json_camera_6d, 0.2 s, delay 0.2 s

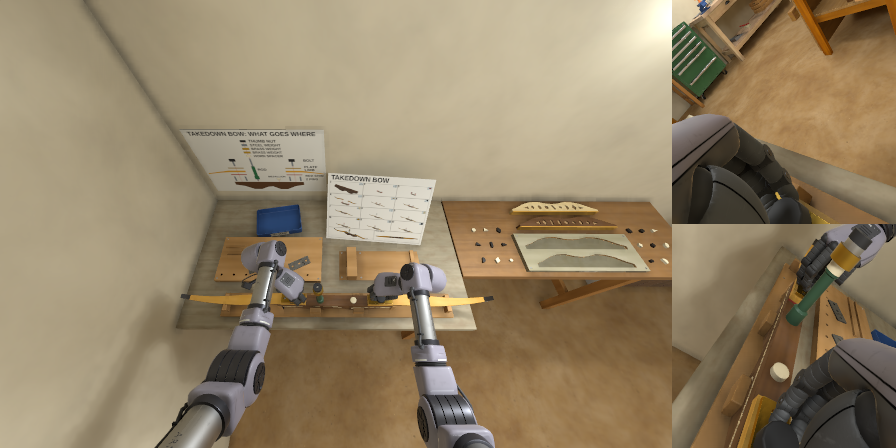R 158 258 850, 1 54 84, -99 -13 9, 23, tips 13 27 124, 22 66 125, 5 63 124, -11 40 61, -27 37 56. L -153 257 851, 0 52 85, -85 -45 28, 23, tips 15 -28 124, 22 -67 125, 5 -65 125, -11 -40 61, -27 -38 56. Base. Head 0 58. Camera 968, 0 -53 -85
{"right": {"position": [0.158, 0.258, 0.850], "rotation": [-0.159, 0.832, -0.531, -0.987, -0.131, 0.090], "gripper": 0.023, "thumb": [0.013, 0.027, 0.124], "index": [0.022, 0.066, 0.125], "middle": [0.005, 0.063, 0.124], "ring": [-0.011, 0.040, 0.061], "little": [-0.027, 0.037, 0.056]}, "left": {"position": [-0.153, 0.257, 0.851], "rotation": [-0.529, 0.723, -0.444, -0.849, -0.450, 0.278], "gripper": 0.023, "thumb": [0.015, -0.028, 0.124], "index": [0.022, -0.067, 0.125], "middle": [0.005, -0.065, 0.125], "ring": [-0.011, -0.040, 0.061], "little": [-0.027, -0.038, 0.056]}, "base": [0.000, 0.000, 0.000], "head": [0.000, 1.011]}

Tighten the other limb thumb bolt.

{"right": {"position": [0.157, 0.258, 0.849], "rotation": [-0.740, 0.567, -0.361, -0.672, -0.628, 0.392], "gripper": 0.024, "thumb": [0.013, 0.027, 0.124], "index": [0.022, 0.068, 0.125], "middle": [0.005, 0.065, 0.124], "ring": [-0.011, 0.040, 0.062], "little": [-0.027, 0.037, 0.057]}, "left": {"position": [-0.152, 0.257, 0.850], "rotation": [-0.943, 0.283, -0.178, -0.334, -0.799, 0.500], "gripper": 0.025, "thumb": [0.015, -0.027, 0.124], "index": [0.022, -0.068, 0.125], "middle": [0.005, -0.066, 0.125], "ring": [-0.011, -0.040, 0.062], "little": [-0.027, -0.038, 0.057]}, "base": [0.000, 0.000, 0.000], "head": [0.000, 1.011]}
